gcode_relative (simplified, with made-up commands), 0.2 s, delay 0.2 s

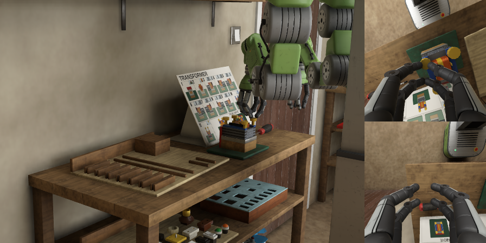R 332 -505 135, 0 0 -100, 0 100 0, 22, tips 18 -19 147, 18 19 147, -18 19 147, -18 -19 146. L 384 -197 140, 0 1 -100, 41 91 0, 9, tips 18 12 146, 18 -13 146, -18 -6 143, -18 6 144. Base. Camera -513 1476 536, 57 -79 -22, -81 -59 2

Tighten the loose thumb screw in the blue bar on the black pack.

T1 G91 G1 X0.0 Y0.0 Z0.0 A0.0 B0.0 C0.0 S22.6
T2 G91 G1 X-6.8 Y-4.1 Z0.1 A0.2 B0.1 C-24.0 S0.0
